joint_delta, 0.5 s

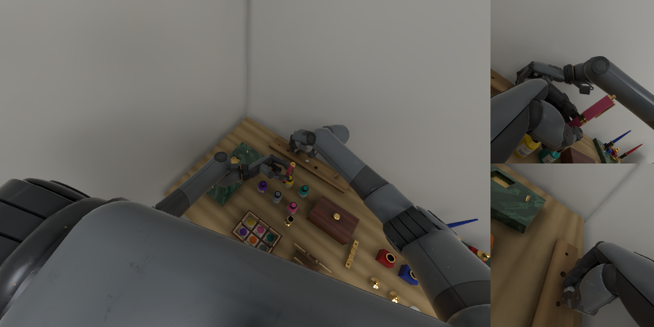R joints 41 20 -53 62 59 -42 -23, 630 -25 34, 0 -1 -100, 55 84 0, 6, tips 16 32 124, 24 54 125, 6 56 124, -13 41 57. L joints -7 18 -20 96 112 -44 -10, 440 -12 143, -17 -99 -1, -99 17 -1, 8, tips 17 -34 123, 25 -59 125, 6 -59 124, -14 -42 56. Torso joints 791. Base. Head 20 60. Camera 113 23 728, 47 17 -87, 34 -94 0

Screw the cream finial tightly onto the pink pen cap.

R466596518726418411662494t501512497i499494498m500494497r500500500 L500500500499501499499492t503478492i499513495m500510495r500501500 B500500500 E499499
